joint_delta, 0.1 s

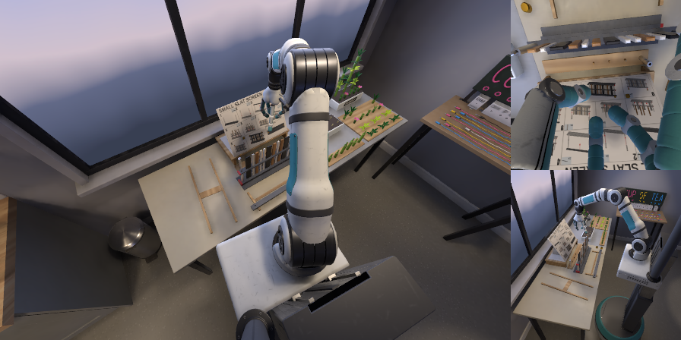R joints 20 39 79 0 62 -60, 650 -220 390, 0 0 -100, 77 64 0, 31, tips 0 -23 147, 113 -37 129, 14 19 147, -13 19 147, -113 -37 129. Torso joints 861. Base. Camera 8 157 1015, 50 -22 -83, -41 -91 0

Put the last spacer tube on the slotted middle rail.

R467486523500491443499t500500500i500500500m500500500r500500500l500500500 B500500500
